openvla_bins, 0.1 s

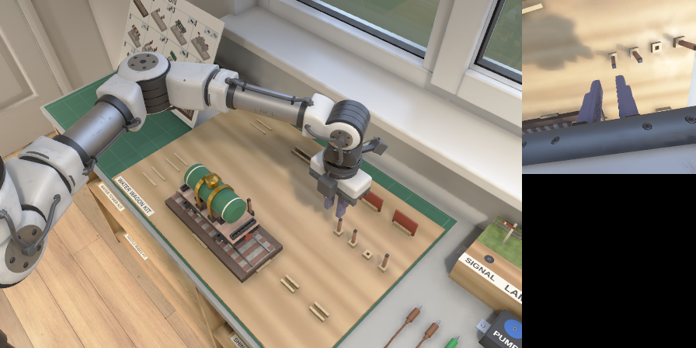R 151 67 876, 4 66 75, 67 54 -51, 20. Base. Camera 817, -5 -66 -75

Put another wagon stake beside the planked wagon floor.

131 129 129 128 128 128 46 128 128 128
